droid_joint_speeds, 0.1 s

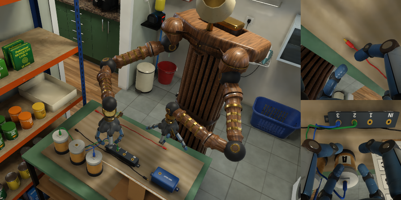R joints 29 73 -84 90 72 -90 1, 739 -55 177, 5 8 -100, 52 85 10, 56, tips 0 -38 179, 37 0 179, 0 38 179, -38 0 178. L joints 49 68 -110 138 61 -93 -75, 407 111 100, 0 0 -100, 97 23 0, 29, tips 0 24 163, 146 0 157, 0 -24 163, -146 0 158. Torso joints 440. Base. Camera 1339 731 1364, -58 -50 -65, -71 69 11

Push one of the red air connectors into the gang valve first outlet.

[-0.01, 0.00, 0.00, 0.00, 0.00, 0.00, 0.00, 0.71, 0.000, 0.000, 0.000, 0.000, 0.000, 0.000, 0.000, 0.000, 0.000, 0.000, 0.000, 0.000, 0.13, -0.06, -0.29, -0.10, -0.25, 0.18, -0.12, 0.85, 0.000, 0.000, 0.000, 0.000, 0.000, 0.000, 0.000, 0.000, 0.000, 0.000, 0.000, 0.000, -0.002, 0.000, 0.000, 0.00]
